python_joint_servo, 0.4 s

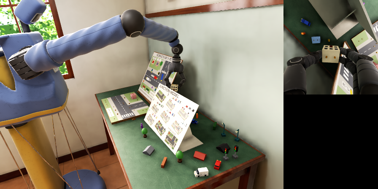R joints 107 20 -121 71 -73 28 -5, 928 -153 228, -8 5 -100, -82 57 9, 45, tips 0 -35 177, 15 33 178, -15 33 178. Torso joints 762. Base. Camera 383 -1256 702, 23 89 -39, 95 -29 -10
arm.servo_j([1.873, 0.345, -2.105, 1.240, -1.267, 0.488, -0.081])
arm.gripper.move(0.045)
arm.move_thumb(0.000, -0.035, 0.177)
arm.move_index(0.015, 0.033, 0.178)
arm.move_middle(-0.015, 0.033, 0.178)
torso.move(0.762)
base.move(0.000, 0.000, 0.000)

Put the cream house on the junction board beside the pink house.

arm.servo_j([1.930, 0.313, -2.082, 1.410, -1.243, 0.505, 0.401])
arm.gripper.move(0.030)
arm.move_thumb(0.000, -0.025, 0.174)
arm.move_index(0.015, 0.026, 0.176)
arm.move_middle(-0.015, 0.026, 0.176)
